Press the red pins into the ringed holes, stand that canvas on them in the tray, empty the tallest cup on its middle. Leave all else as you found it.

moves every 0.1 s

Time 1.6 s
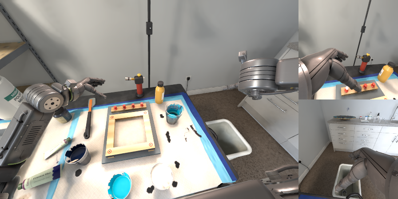C546 R584568335498579561600504497081t513490603i518589604m503590605r489590602l476588586e608503260 L446577346572562531531511406080t513510603i518411604m503411605r489410602l476412586e390595255 E489546

R500501499 L500501499
R500499499 L500499499
R500495499e500494499 L500495499e500494500
R500489499e500488500 L500489499e500488500
R500482499e500481500 L500482499e500481500
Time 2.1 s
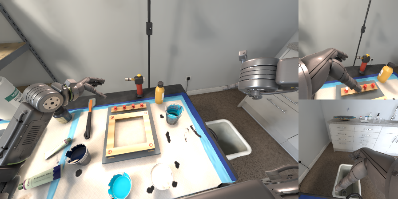C546 R584568335498579561600504497081t513490603i518589604m503590605r489590602l476588586e608503260 L446577346572562531531511406080t513510603i518411604m503411605r489410602l476412586e390595256 E489546

R500476499e500476499 L500476499e500476501
R500470499e499472497 L500470499e499472503
R500469499e499471497 L500469499e499471503
R500471499e500472498 L500471499e500471502
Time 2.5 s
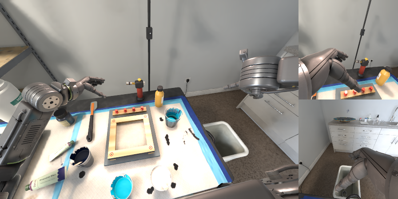C546 R584567335498579561600504497081t513490603i518589604m503590605r489590602l476588586e607503260 L446576346572562531531511406080t513510603i518411604m503411605r489410602l476412586e390595256 E489546

R500472499e500472499 L500471499e500471501
R500472499e500472499 L500472499e500471501
R500474499e500472500 L500473499e500472500
R500474499e500472500 L500474499e500472500
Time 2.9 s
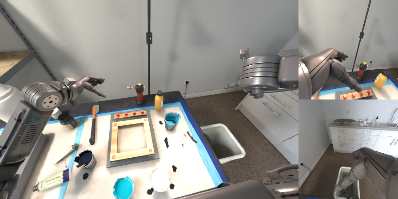C546 R584566335498579561600504497081t513490603i518589604m503590605r489590602l476588586e607502259 L446575346572562531531510406080t513510603i518411604m503411605r489410602l476412586e390594256 E489546

R500473499e500472500 L500473499e500472500
R500472499e500472499 L500472499e500472500
R500472499e500472499 L500472499e500472501
R500473499e500472499 L500473499e500472501
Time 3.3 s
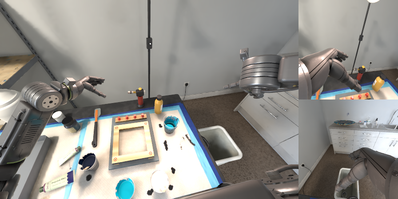C546 R584566335498579561600504497081t513490603i518589604m503590605r489590602l476588586e607503259 L446575346572562531531511406080t513510603i518411604m503411605r489410602l476412586e390595256 E489546

R500474499e500472499 L500474499e500472500
R500474499e500472500 L500474499e500472500
R500473499e500472500 L500473499e500472500
R500473499e500472500 L500473499e500472500
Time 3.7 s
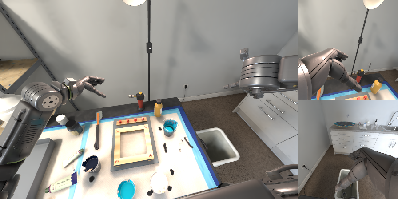C546 R584566335498579561600504497081t513490603i518589604m503590605r489590602l476588586e607503259 L446575346572562531531511406080t513510603i518411604m503411605r489410602l476412586e390595256 E489546

R500473499e500472500 L500473499e500472500
R500474499e500472500 L500474499e500472500
R500477499e500473502 L500477499e500474498
R500483499e500477503 L500482499e500477497
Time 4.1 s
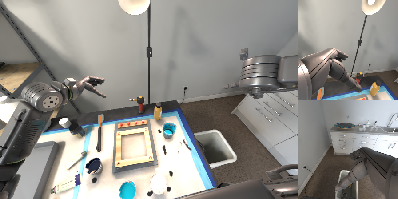C546 R584567335498579561600504497081t513490603i518589604m503590605r489590602l476588586e607503260 L446576346572562531531511406080t513510603i518411604m503411605r489410602l476412586e390595256 E489546

R500489499e500484502 L500489499e500485498
hold
hold
hold
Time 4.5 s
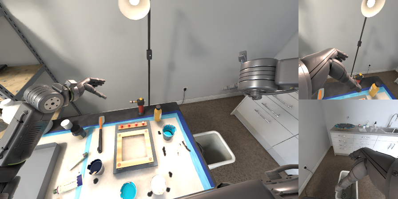C546 R584568335498579561600504497081t513490603i518589604m503590605r489590602l476588586e608503261 L446577346572562531531511406080t513510603i518411604m503411605r489410602l476412586e390595255 E489546

hold
E509503
E532512
E562524
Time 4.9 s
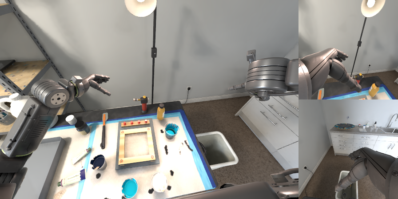C548 R591568329503579561599504490081t513490603i518589604m503590605r489590602l476588586e609502253 L454577350574562526524511404080t513510603i518411604m503411605r489410602l476412586e392595263 E493548

E584533
E587534
E568526
hold
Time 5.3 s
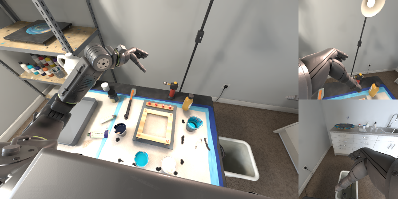C555 R618565295523579556590504457081t513490603i518589604m503590605r489590602l476588586e610500217 L495574360578562500491511401080t513510603i518411604m503411605r489410602l476412586e408593299 E512555

hold
hold
hold
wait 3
R499498499 L499498499
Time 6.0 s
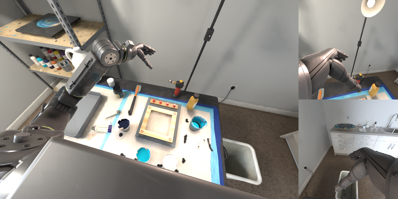C556 R620565291525579556589504454081t513490603i518589604m503590605r489590602l476588586e609500213 L500574360578562497488511401080t513510603i518411604m503411605r489410602l476412586e410592302 E514556

R499492499e500491499 L499491499e500491500
R500483499e500482500 L499483499e500482500
R500478499e501475500 L500477499e500475500
R500478498e501476500 L500478499e500476500
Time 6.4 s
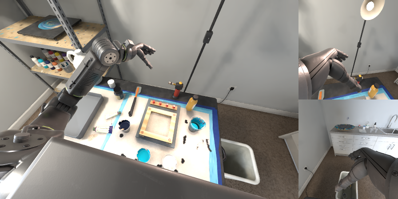C556 R620565291525579556589504454081t513490603i518589604m503590605r489590602l476588586e609501213 L500574360578562497488511401080t513510603i518411604m503411605r489410602l476412586e410593302 E514556

R499485499e500483500 L500484499e500482500
R499492499
hold
hold
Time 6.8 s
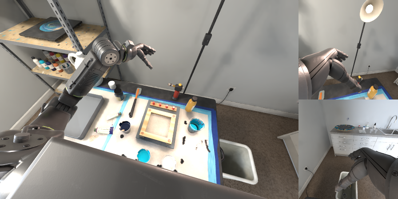C556 R620565291525579555589504454081t513490603i518589604m503590605r489590602l476588586e609500213 L500574360578562497488511401080t513510603i518411604m503411605r489410602l476412586e410592302 E514556

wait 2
R499502499501500501500
R495508501502500505500
R488518504504501513500
R479529509506501524500e514520501
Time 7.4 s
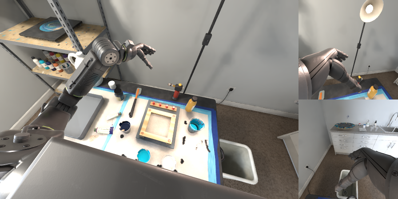C556 R618567291521580557588510454081t513490603i518589604m503590605r489590602l476588586e610502213 L500574360578562497488511401080t513510603i518411604m503411605r489410602l476412586e410592302 E514556

R467539514509503535500e519529501
R453545519512505546500e524540501
R438545524515508557500e527553501
R425538529518511567500e527565500
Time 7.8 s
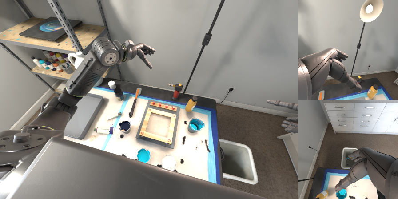C556 R604581298487574566571554454081t513490603i518589604m503590605r489590602l476588586e618514214 L500574360578562497488511401080t513510603i518411604m503411605r489410602l476412586e410592302 E514556

R416525534519516576500e524576502
R415507540519522584500e519585503
R423487544516527590500
R440470548513532596500e503599502 L499501499
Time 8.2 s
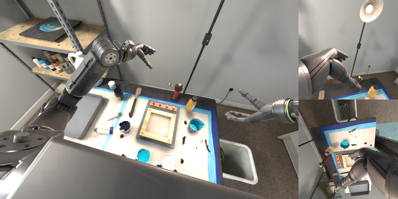C556 R576584311456529585489592463081t513490603i518589604m503590605r489590602l476588586e625540215 L500574360578562497488511401080t513510603i518411604m503411605r489410602l476412586e410592302 E514556

R463460550509536599500e492602504
R491461550504540601500e480603504
R517473547498541602500e468602504
R537493541492541601500e456599503
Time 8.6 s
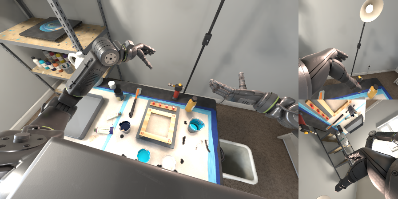C556 R569571328492488599403524495081t513490603i518589604m503590605r489590602l476588586e621573216 L500574360578562497488511401080t513510603i518411604m503411605r489410602l476412586e410592302 E514556

R547518534486539598500
R547543526482535593500
R538563518479531587500
R523575511478527580500e436559504
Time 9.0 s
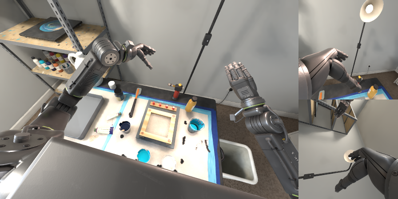C556 R586581338530523593438431537081t513490603i518589604m503590605r489590602l476588586e603601217 L500574360578562497488511401080t513510603i518411604m503411605r489410602l476412586e410592302 E514556

R508578505478522572500e439548504
R494575501479518562500e443539504
R485566498481513552500e452529504
R481553497484509540500e461520503
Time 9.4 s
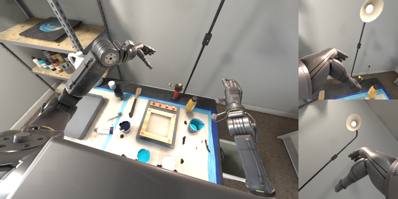C556 R586607339516563576508423563081t513490603i518589604m503590605r489590602l476588586e584615218 L500574360578562497488511401080t513510603i518411604m503411605r489410602l476412586e410592302 E514556

R483538496488506529500
R488522497493503517500
R494511498496502508500
hold
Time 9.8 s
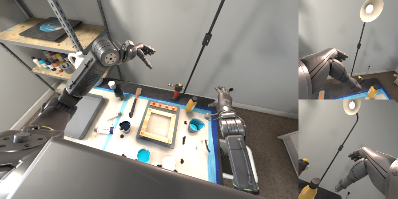C556 R581617338502573568530435569081t513490603i518589604m503590605r489590602l476588586e577618219 L500574360578562497488511401080t513510603i518411604m503411605r489410602l476412586e410592302 E514556

hold
R500500499500500500500
hold
hold
B500503501
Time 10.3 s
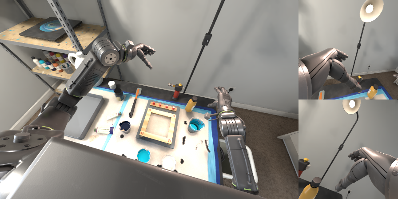C556 R581617338502574568531435570081t513490603i518589604m503590605r489590602l476588586e577618219 L500574360578562497488511401080t513510603i518411604m503411605r489410602l476412586e410592302 E514556

B500510503
B499520506
B499529509
B499537511
